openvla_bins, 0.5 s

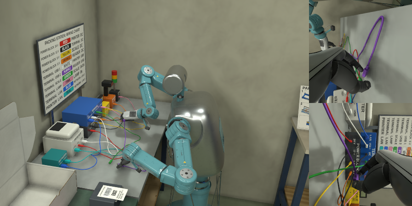R -191 105 1988, -40 28 87, -91 -20 -36, 4, tips 14 33 124, 15 61 126, 7 45 65. L -177 319 1643, -62 61 49, -33 36 -87, 16, tips 15 -25 124, 15 -69 126, 6 -43 74. Base. Camera 974, 4 -92 -40

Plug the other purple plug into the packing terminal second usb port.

114 121 129 114 116 186 0 128 128 128 128 128 128 128 128 128 124 135 119 128 128 128 44 128 128 128 128 128 128 128 128 128 128 128 128
